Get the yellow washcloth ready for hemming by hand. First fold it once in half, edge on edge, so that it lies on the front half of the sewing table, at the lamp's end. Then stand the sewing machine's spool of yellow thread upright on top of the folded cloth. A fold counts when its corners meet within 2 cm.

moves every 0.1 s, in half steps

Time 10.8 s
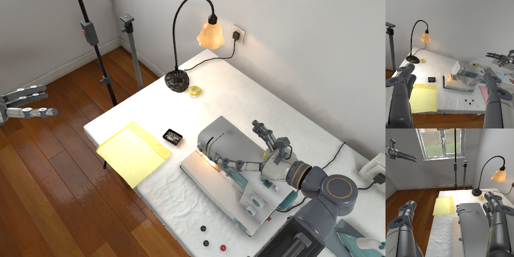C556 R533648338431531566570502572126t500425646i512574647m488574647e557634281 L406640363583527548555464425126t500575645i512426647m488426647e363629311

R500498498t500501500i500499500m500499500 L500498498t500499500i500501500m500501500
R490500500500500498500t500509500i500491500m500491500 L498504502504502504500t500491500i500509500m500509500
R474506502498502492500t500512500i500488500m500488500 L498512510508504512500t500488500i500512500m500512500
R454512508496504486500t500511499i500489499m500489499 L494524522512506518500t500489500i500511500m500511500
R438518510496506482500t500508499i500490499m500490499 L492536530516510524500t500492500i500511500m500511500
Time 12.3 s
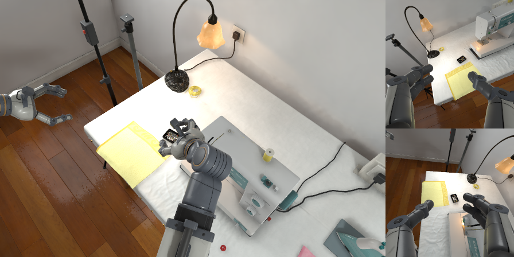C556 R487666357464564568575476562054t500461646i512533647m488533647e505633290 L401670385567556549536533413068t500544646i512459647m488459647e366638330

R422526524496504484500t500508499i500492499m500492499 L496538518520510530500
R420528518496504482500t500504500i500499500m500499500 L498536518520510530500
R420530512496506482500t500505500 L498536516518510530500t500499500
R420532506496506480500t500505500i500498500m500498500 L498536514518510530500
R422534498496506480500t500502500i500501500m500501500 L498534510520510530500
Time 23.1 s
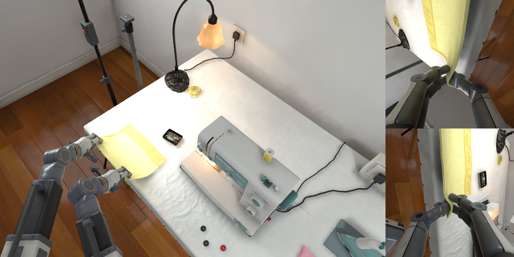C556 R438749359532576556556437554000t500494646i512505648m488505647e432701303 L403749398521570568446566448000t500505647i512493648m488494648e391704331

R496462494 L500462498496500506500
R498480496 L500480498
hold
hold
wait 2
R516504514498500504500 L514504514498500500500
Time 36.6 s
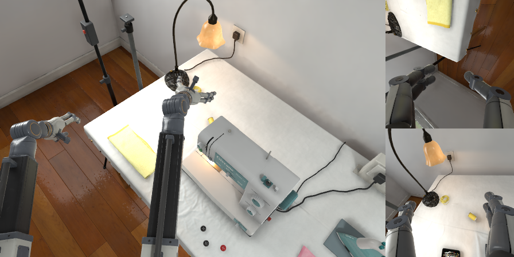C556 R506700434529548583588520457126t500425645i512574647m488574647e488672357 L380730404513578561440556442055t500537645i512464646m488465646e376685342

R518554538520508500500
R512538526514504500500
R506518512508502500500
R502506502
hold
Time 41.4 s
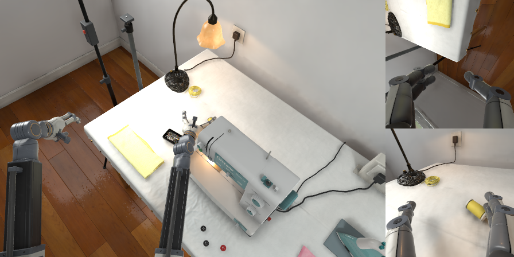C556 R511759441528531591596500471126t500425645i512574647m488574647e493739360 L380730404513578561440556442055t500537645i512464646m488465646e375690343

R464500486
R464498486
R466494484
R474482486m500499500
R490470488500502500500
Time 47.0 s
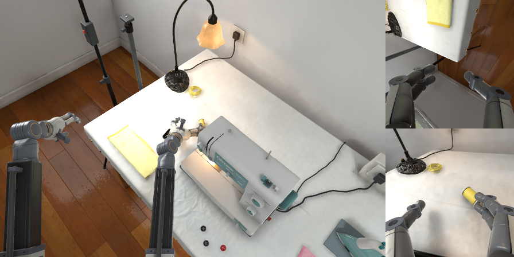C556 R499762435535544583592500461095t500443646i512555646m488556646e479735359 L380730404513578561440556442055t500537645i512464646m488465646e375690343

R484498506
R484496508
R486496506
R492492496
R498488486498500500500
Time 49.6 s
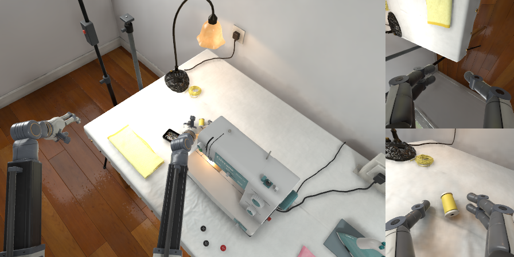C556 R514764436535548580593477472070t500453646i512540646m488540646e492734362 L380730404513578561440556442055t500537645i512464646m488465646e375690343

R500500498t500504500i500495500m500495500
Rt500505500i500495500m500495500
R500500498t500505500i500495500m500495500
Rt500505500i500495500m500495500
R500500498t500505500i500495500m500495500
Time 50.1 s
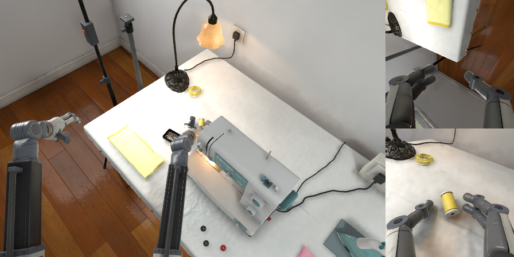C556 R514765436535548580593477472056t500460646i512533646m488533646e491735362 L380730404513578561440556442055t500537645i512464646m488465646e375690343

Rt500505500i500495500m500495500
R500500498t500505500i500495500m500495500
Rt500505500i500495500m500496500
Rt500505500i500495500m500496500
R500498500t500505500i500495500m500496500
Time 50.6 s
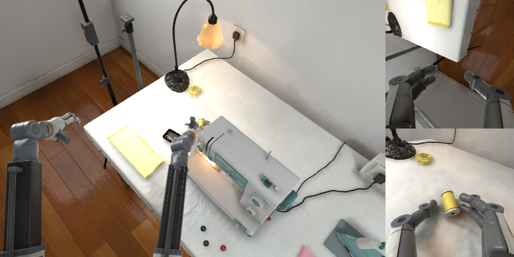C556 R514765436535548580593478472040t500468646i512525646m488525646e491735361 L380730404513578561440556442055t500537645i512464646m488465646e375690343

Rt500505500i500496500m500496500
R500498498t500505500i500495500m500496500
Rt500505500i500496500m500496500
Rt500505500i500496500m500496500
Rt500505500i500496500m500496500
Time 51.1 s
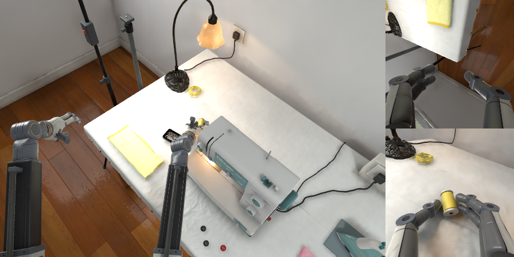C556 R514765436535548580593478472026t500476646i512519646m488520646e491736362 L380730404513578561440556442055t500537645i512464646m488465646e375690343

Rt500505500i500496500m500496500
Rt500501500i500496500m500501500
Ri500496500
Ri500495501
R500494498i500495500m500499500
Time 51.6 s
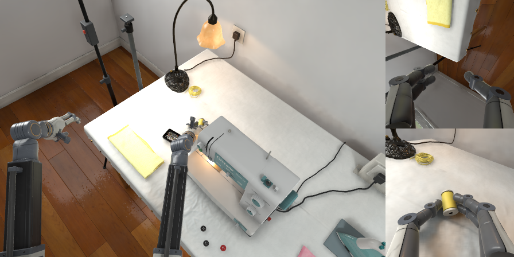C556 R514765436535548580593478472023t500477646i512514647m488520647e491735362 L380730404513578561440556442055t500537645i512464646m488465646e375690343

R498484496498498498500t500509497i500495498m500494498
R496474494494494494500t500515495i500492496m500490497
R496468494492490488500t500516494i500492495m500490496
R496466494488486484500t500517494i500489495m500488496
R494464492484482480500t500519492i500487494m500486495
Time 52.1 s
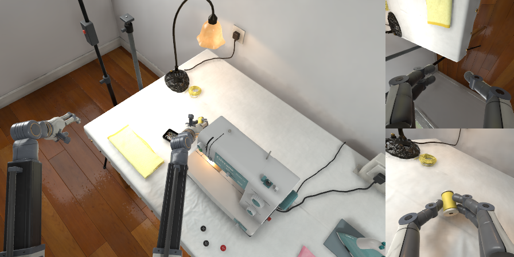C556 R513760435534551579593469480018t500480645i512512646m488518646e491730361 L380730404513578561440556442055t500537645i512464646m488465646e375690343

R492464490482478476500
R488468490482478474500i500486494m500485495
R484470488482478474500
R476474486484476476500
R468476482484476476500
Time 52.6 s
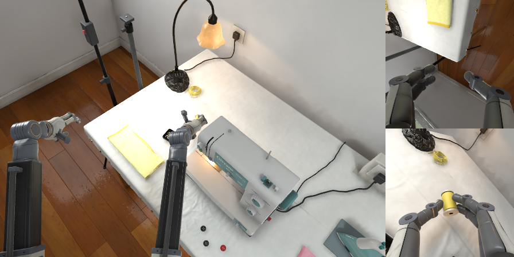C556 R509752432530556577585447506018t500480645i512512646m488518646e490720359 L380730404513578561440556442055t500537645i512464646m488465646e375690343

R460484480482476476500
R456492480482476476500
R458494480484474476500
R458494480484474476500
R456496480484474476500
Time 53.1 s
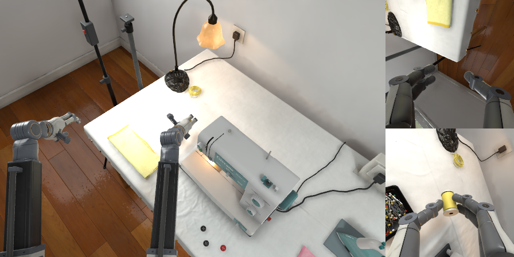C556 R498750427526561575566432533018t500480645i512512646m488518646e483716356 L380730404513578561440556442055t500537645i512464646m488465646e375690343

R456496480484474476500
R456496480484474476500
R456496480484474476500
R458494480486472476500
R458494480486472478500
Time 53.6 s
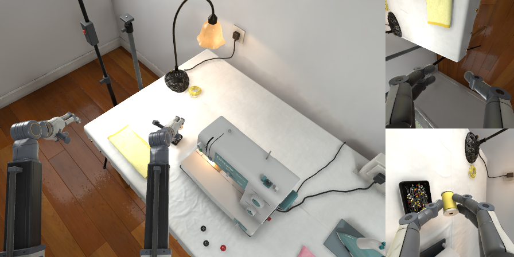C556 R487750422523566572542427554018t500480645i512512646m488518646e475713353 L380730404513578561440556442055t500537645i512464646m488465646e375690343

R456496480486472478500
R456496480486472478500
R456496480486472478500
R456496480486472478500
R458496480486472478500
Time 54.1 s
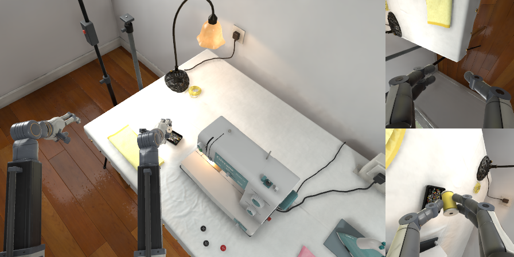C556 R474750416518571568506430571018t500480645i512512646m488518646e467711350 L380730404513578561440556442055t500537645i512464646m488465646e375690343

R456496480486470478500
R456494480486470478500
R456494480488470478500
R456496480488470480500
R458496480488470480500
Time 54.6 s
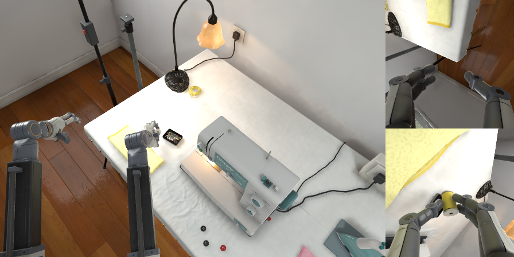C556 R463750412515575564475440576018t500480645i512512646m488518646e458708348 L380730404513578561440556442055t500537645i512464646m488465646e375690343

R458496480488468480500
R458496480488468480500
R456496480488468480500
R456496480488468480500
R460500480488468480500
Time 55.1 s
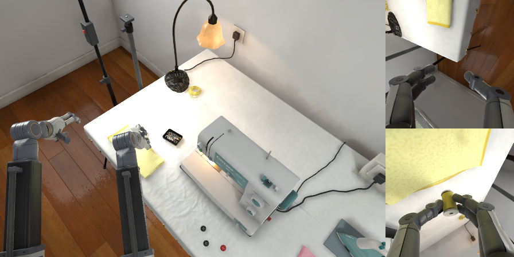C556 R451750406511580559441458568018t500480645i512512646m488518646e450706346 L380730404513578561440556442055t500537645i512464646m488465646e375690343

R462502482490468482500
R470506486490468482500
R476508488490466482500
R478510490490466482500
R480510490490468482500
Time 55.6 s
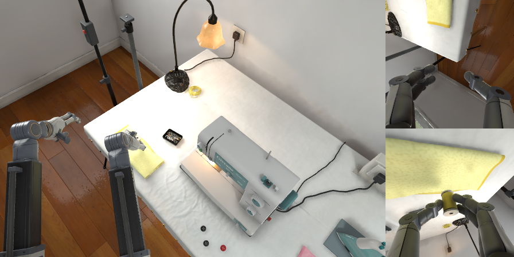C556 R443752402508583554416476549018t500480645i512512646m488518646e445706345 L380730404513578561440556442055t500537645i512464646m488465646e375690343

R484512490492472484500
R486512492494478488500
R492506494496488494500
hold
hold
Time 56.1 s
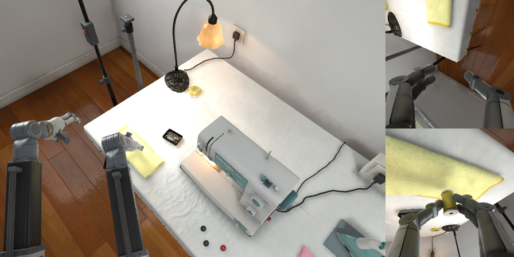C556 R439755401507585552408486536018t500480645i512512646m488518646e443707345 L380730404513578561440556442055t500537645i512464646m488465646e375690343

hold
hold
R500508496
R498520492502502500500
R498522492
R498516494
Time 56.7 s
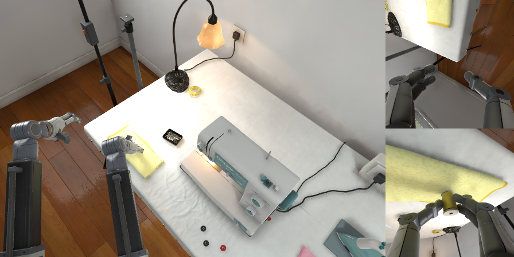C556 R439759400508585552408486537018t500480645i512512646m488518646e443711344 L380730404513578561440556442055t500537645i512464646m488465646e375691343

R500512496
R500510498
hold
R500500498
hold
hold
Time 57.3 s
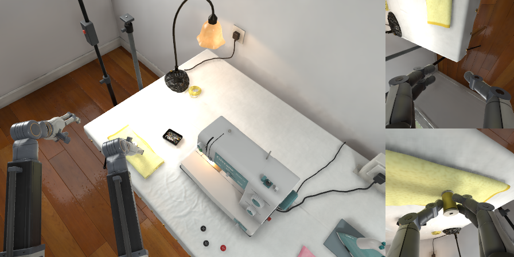C556 R439761400508585552408486536017t500480645i512512646m488518646e442713344 L380730404513578561440556442055t500537645i512464646m488465646e375691343

Rt500515495i500488495m500488496
Rt500505499i500496499m500496499
Rt500499500i500501500m500501500
Rt500498500i500502500m500502500
Rt500497500i500503500m500503500
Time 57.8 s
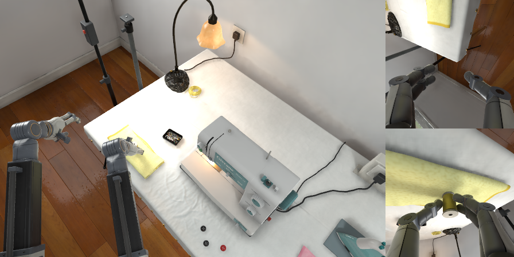C556 R439761400508585552408486536022t500478645i512514646m488520646e442713344 L380730404513578561440556442055t500537645i512464646m488465646e375691343

Rt500496500i500504500m500504500
Rt500489500i500517500m500512500
Rt500484500i500522500m500517500
Rt500488500
Rm500508500
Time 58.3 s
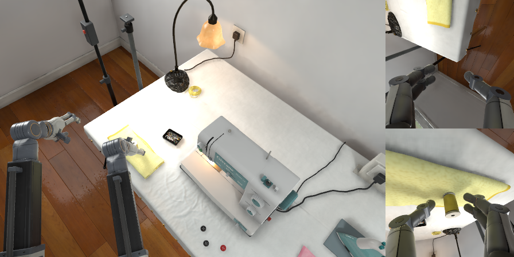C556 R439761400508585552408486536054t500463646i512534646m488535646e442713344 L380730404513578561440556442055t500537645i512464646m488465646e375690343

hold
Rt500499500i500502500
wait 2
R500494498
R496482490
R492466482
R490454476
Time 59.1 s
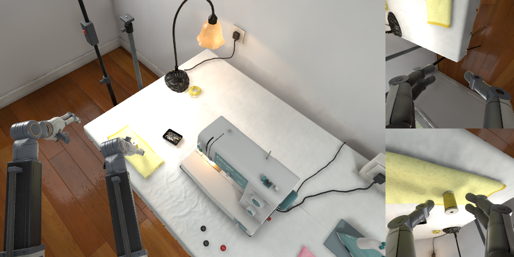C556 R438758398508585552408486536059t500461646i512538646m488538646e442710342 L380730404513578561440556442055t500537645i512464646m488465646e375690343

R488450472
R486448468
R484444466
R480436456
R476426446
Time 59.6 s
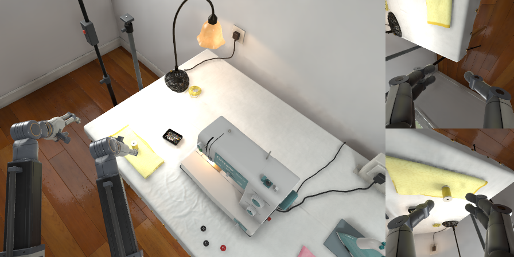C556 R434744389507585552408486536059t500461646i512538646m488538646e438699334 L380730404513578561440556442055t500537645i512464646m488465646e375691343

R474422442
R474426444
R480440454500500500500
R484456466
R492476482
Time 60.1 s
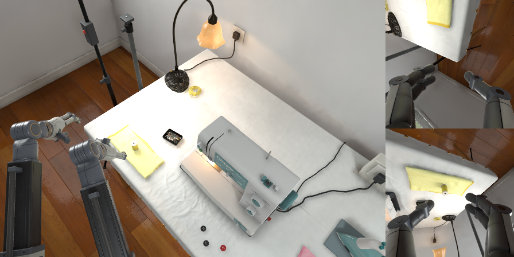C556 R428727376507585553408486536059t500461646i512538646m488538646e434685323 L380730404513578561440556442055t500537645i512464646m488465646e375691343

hold
hold
hold
hold
hold
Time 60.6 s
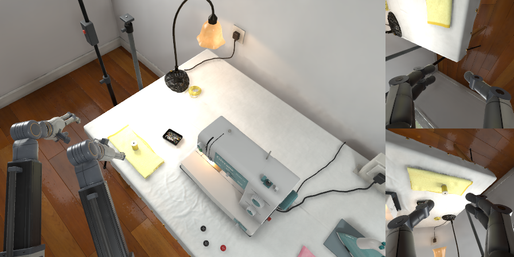C556 R428726376507585552408486536059t500461646i512538646m488538646e433684322 L380730404513578561440556442055t500537645i512464646m488465646e375691343

hold
hold
hold
hold
hold
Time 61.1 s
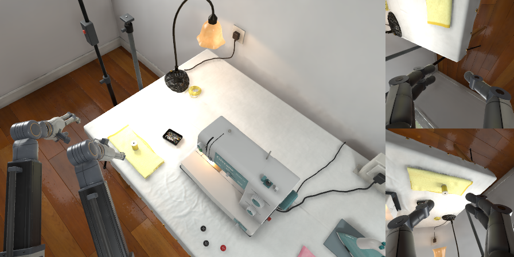C556 R428726376507585552408486536059t500461646i512538646m488538646e433684323 L380730404513578561440556442055t500537645i512464646m488465646e375691343

done
